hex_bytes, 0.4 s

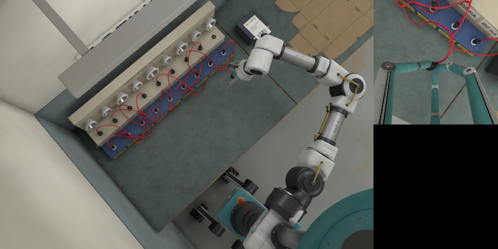R 201 1381 465, -18 97 15, 67 1 74, 4, tips 0 -16 197, -1 3 198, -6 2 200. Base. Camera 1525, 0 98 18, 100 0 0

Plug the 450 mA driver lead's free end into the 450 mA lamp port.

C83B688D280EC4F7FE8AB800800800800800800800800800800800800
